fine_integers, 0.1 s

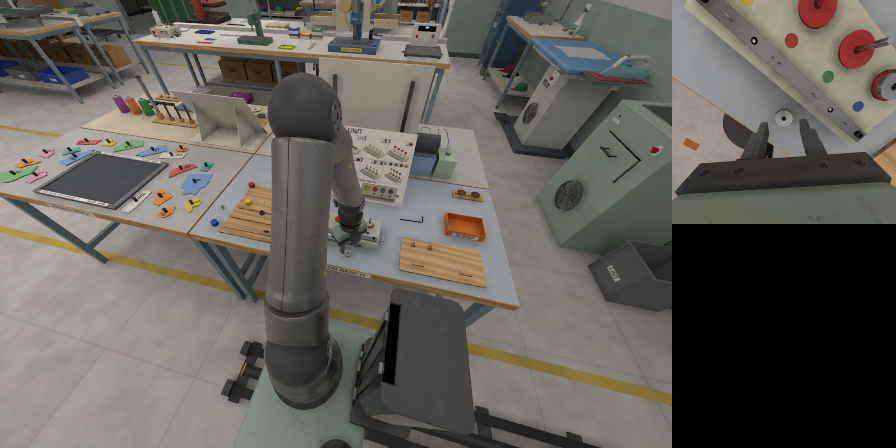R 26 -391 48, 0 0 -100, -70 -71 0, 44. Base. Camera -48 77 736, 16 -62 -77, -97 -25 0
2556,-39098,4806,29011,-11957,-4,4375,0,0,0

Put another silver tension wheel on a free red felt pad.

2555,-39100,2306,29030,-11958,-7,4375,0,4,0
